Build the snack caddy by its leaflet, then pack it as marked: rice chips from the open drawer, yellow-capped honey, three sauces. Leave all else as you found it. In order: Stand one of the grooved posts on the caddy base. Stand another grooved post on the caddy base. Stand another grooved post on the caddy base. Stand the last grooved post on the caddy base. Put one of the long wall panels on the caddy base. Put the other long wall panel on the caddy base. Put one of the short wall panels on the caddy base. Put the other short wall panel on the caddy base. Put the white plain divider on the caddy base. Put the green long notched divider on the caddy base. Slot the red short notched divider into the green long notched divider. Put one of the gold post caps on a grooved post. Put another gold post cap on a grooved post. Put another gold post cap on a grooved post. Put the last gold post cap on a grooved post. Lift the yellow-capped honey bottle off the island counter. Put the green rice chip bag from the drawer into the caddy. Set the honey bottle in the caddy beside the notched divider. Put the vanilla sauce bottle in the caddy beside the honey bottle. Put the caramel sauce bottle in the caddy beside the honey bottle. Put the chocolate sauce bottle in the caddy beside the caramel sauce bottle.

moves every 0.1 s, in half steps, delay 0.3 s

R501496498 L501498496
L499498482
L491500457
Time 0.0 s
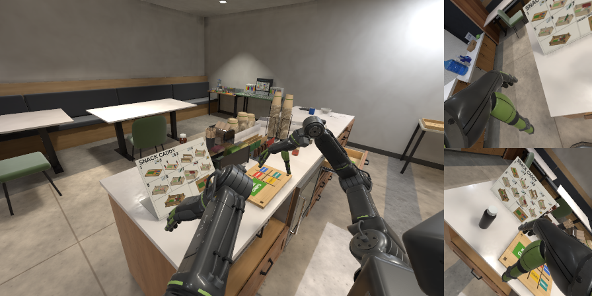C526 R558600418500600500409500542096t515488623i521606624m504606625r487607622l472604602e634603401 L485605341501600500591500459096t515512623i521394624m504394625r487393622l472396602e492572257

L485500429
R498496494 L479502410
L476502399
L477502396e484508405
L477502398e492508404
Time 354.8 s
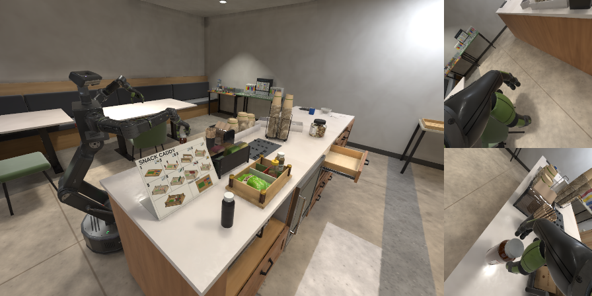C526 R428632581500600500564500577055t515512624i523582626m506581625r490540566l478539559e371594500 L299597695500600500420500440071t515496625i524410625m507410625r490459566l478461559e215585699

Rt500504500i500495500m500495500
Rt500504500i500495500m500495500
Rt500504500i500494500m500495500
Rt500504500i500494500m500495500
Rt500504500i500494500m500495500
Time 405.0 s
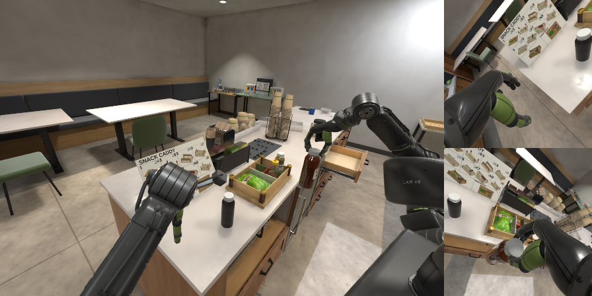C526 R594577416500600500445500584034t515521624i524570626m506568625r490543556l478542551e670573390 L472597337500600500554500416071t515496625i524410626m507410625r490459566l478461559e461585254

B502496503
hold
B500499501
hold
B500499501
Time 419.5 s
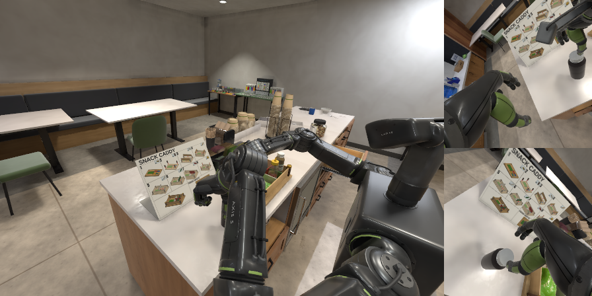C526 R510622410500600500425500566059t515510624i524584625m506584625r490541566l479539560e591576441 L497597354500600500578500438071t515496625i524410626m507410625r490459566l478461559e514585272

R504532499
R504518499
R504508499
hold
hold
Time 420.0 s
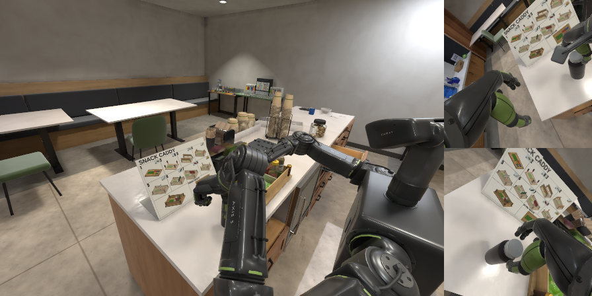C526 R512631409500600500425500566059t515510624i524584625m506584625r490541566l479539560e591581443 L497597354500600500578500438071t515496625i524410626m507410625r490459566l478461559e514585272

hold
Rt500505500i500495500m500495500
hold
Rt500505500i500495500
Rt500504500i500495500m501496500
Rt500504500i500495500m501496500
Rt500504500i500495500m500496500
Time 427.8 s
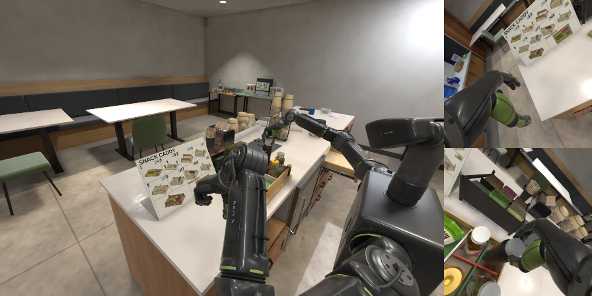C526 R578622524499600500423499563034t516522624i524571626m506571625r490543556l478542551e661591473 L498597354500600500578500438071t515496625i524410626m507410625r490459566l478461559e514585272

R501512496
R501502498
hold
R501500498
Rt502533489
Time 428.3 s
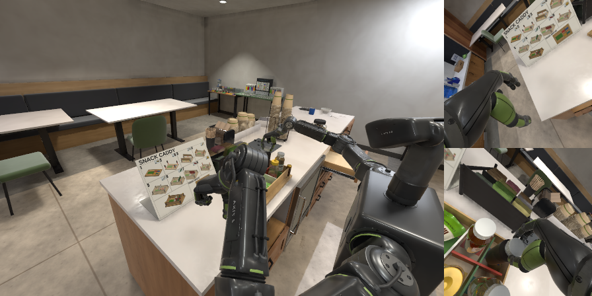C526 R577627524499600500423499563034t516522624i524571626m506571625r490543556l478542551e663594473 L498597354500600500578500438071t515496625i524410626m507410625r490459566l478461559e514585272

R501502498t502526493i497485496m500488496
R501500498t500509498i499495499m500496499
Rt500499500i500501500m500501500
Rt501497500i501503500m500503500
R502498499t501496500i500505500m500505500
R503496497t500487500i500513500m500514500r500498504l500498504
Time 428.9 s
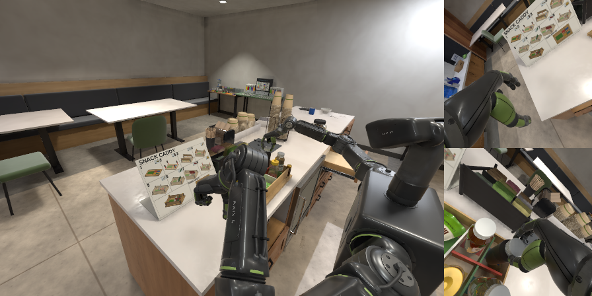C526 R577627524499600500423499563036t516521624i524572626m506571625r490543556l478542551e662594473 L498597354500600500578500438071t515496625i524410626m507410625r490459566l478461559e514585272

R501490498t499490500i499511500m500512500r500499503l500499503
R501476498t499493500i499506500m500506500r500498507l501498506e498486499
R501464498t499499500r500499504l500500503
R501450498r500500504l500500503
R504438493r500500502l500500502
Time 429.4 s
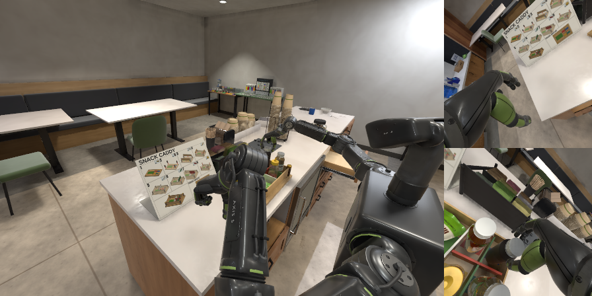C526 R577625524499600500423499563061t516509624i524585626m506585625r490542560l478540554e662592473 L498597354500600500578500438071t515496625i524410625m507410625r490459566l478461559e514585272

R510430470t500501500r500500502
R519430446r500500502
R529448422r500500502l501500501
R534468406r500499501
R534478400498498499500r500499501
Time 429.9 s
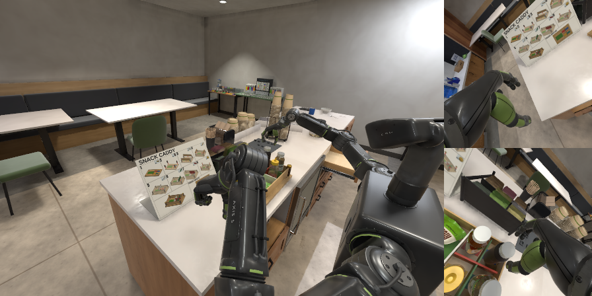C526 R579611520499600500423499563059t515510624i524584626m506584625r490541564l478540558e664588472 L497597354500600500578500438071t515496625i524410626m507410625r490459566l478461559e514585272

R534482400l500499501
R532482400e540496488
R532482400e536492487
R534482398499498498500
R536482397
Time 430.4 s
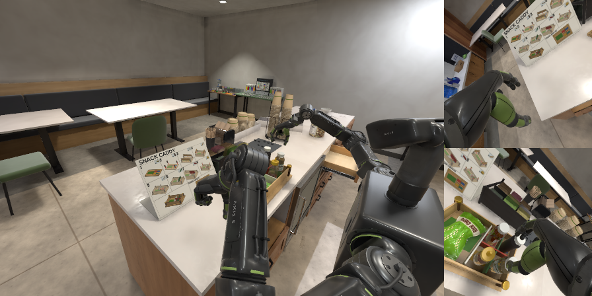C526 R588603493499600501422499563059t515510624i524584626m506584625r490540566l479539559e677588469 L498597354500600500578500438071t515496625i524410626m507410625r490459566l478461559e514585272

R535480402
R531482409
R524486426
R519490444
R512494463498498499500
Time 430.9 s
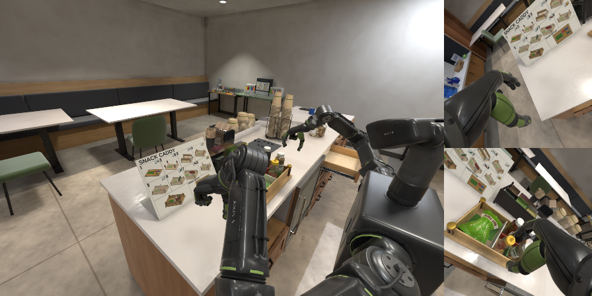C526 R597598469499600501422499562059t515510624i524584626m506584625r490540566l478539560e683586467 L498597354500600500578500438071t515496625i524410626m507410625r490459566l478461559e514585272

R508496479
R505496488
hold
hold
hold
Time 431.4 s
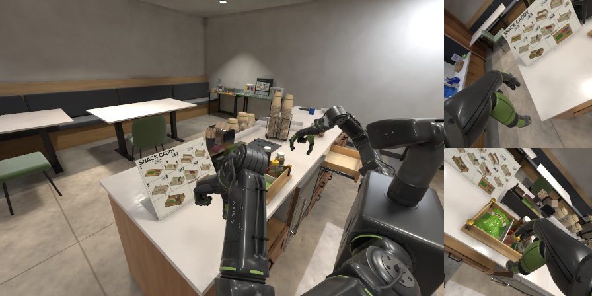C526 R600597458500600500421500562059t515510624i524584626m506584625r490540566l478539560e683585466 L497597354500600500578500438071t515496625i524410626m507410625r490459566l478461559e514585272

hold
hold
R502500499
hold
hold
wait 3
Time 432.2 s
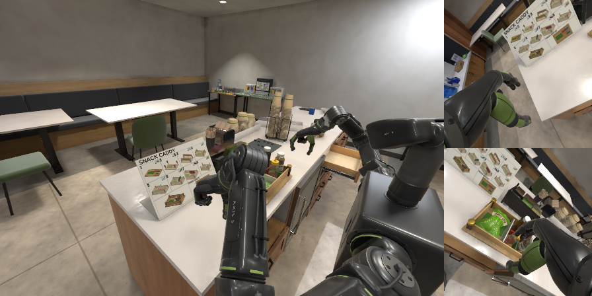C526 R600597458500600500421500562059t515510624i524584626m506584625r490540566l478539560e682585467 L497597354500600500578500438071t515496625i524410626m507410625r490459566l478461559e514585272

hold
hold
hold
hold
hold
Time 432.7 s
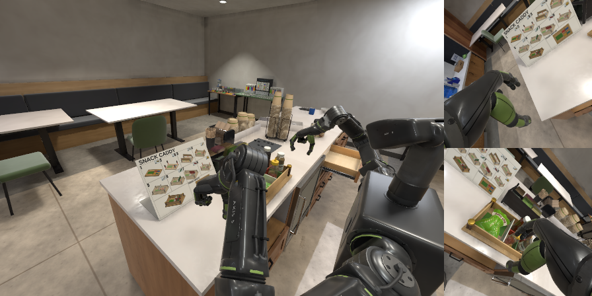C526 R600597458500600500421500562059t515510624i524584626m506584625r490540566l478539560e683585466 L497597354500600500578500438071t515496625i524410626m507410625r490459566l478461559e514585272

hold
hold
hold
hold
hold
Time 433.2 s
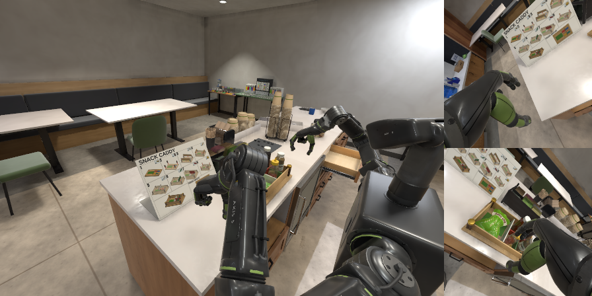C526 R600597458500600500421500562059t515510624i524584626m506584625r490540566l478539560e683585466 L497597354500600500578500438071t515496625i524410626m507410625r490459566l478461559e514585272

done
